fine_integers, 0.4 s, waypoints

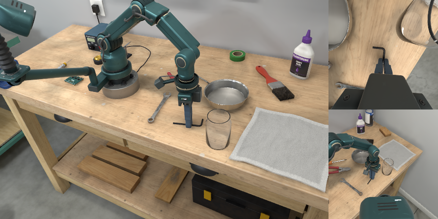R 322 -135 12, 0 0 -100, 12 -99 0, 5. Camera 557 -785 640, -34 70 -63, 93 36 -10
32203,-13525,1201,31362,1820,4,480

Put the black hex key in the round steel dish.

32277,-13460,2400,31371,1682,1,2
